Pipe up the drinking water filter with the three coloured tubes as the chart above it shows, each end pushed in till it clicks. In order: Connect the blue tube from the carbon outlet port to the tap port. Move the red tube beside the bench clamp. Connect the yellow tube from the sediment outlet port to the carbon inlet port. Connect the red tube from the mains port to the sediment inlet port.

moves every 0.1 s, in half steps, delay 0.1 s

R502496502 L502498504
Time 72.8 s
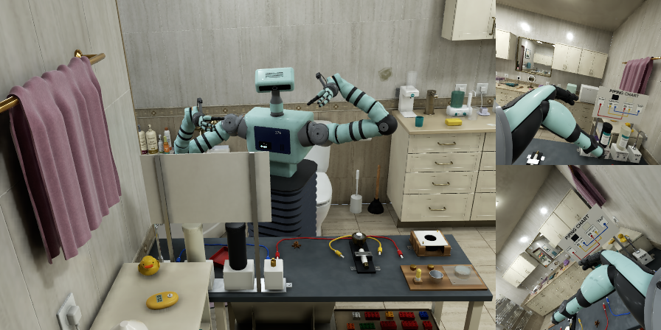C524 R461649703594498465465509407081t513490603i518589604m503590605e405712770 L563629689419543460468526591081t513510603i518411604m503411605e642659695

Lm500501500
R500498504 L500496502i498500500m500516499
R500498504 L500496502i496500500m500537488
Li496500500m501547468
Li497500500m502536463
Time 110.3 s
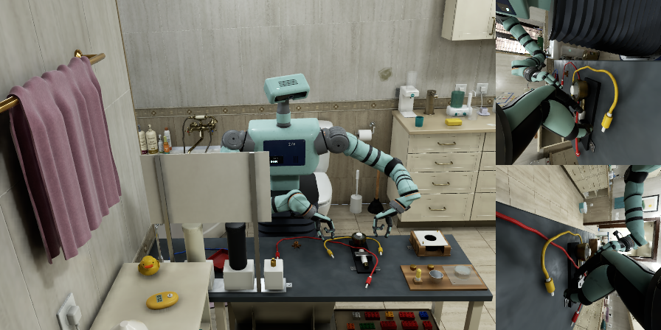C524 R569754627520580444594500533014t513521605i513558605m505537562e472732665 L624754627484584448596500470014t513480605i513442606m506464562e659718712

hold
R498498502 L500498502
R498508504 L498508504
R496522504500498500500 L495520506500498500500
R496538504 L496536504
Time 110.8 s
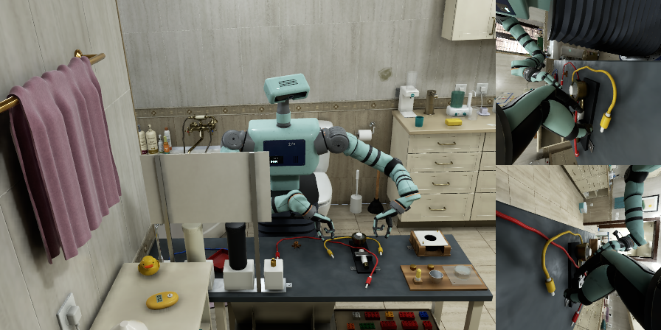C524 R569756627520580444594500533014t513521605i513558605m505537562e471733666 L624755627484584448596500471014t513480605i513442606m506464562e658719713

R496548504500498500500 L498548504500498500500
R498544504 L498544504
R498534502 L498532504
R498520502 L500520502
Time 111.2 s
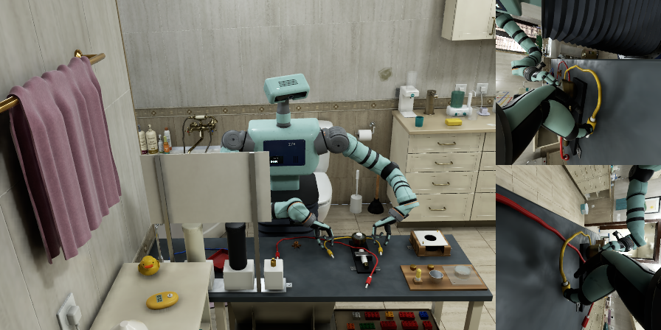C524 R569765627521580444594500534014t513521605i513558605m505537562e471736669 L623765628484584448596500472014t513480605i513442606m506464562e655724713

R498510502 L498510502
hold
hold
hold
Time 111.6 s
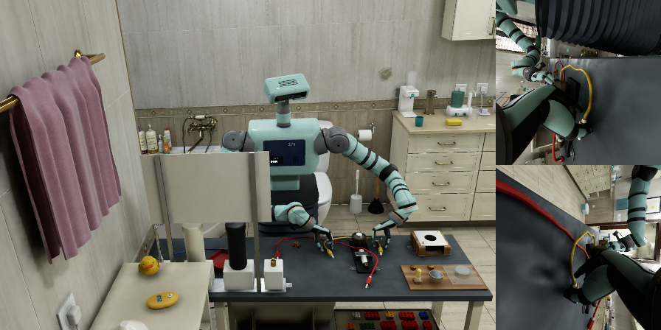C524 R569768627521580444594500534014t513521605i513558605m505537562e471736669 L623768628485584448596500472014t513480605i513442606m506464562e654725713

R500496502t500506500i500496500 L502498502t500494500i500506500
R502496500
Ri500496500 Lt500494500i500506500
Rt500505500i500495500 L500496504t500495500i500506500
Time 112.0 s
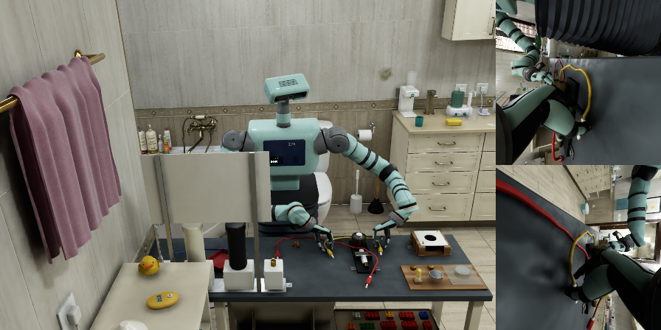C524 R569768627521580444594500534007t513526605i513554605m505537562e472736669 L624768628485584448596500472006t513474605i513447606m506464562e654725713

Rt500505500 Lt500495500i500506500
Rt500505500i500495500 Lt500495500i501506500
Rt499505500i500495500 Lt500495500i501507500
Rt500505500i501495500 Lt500499499i501504499
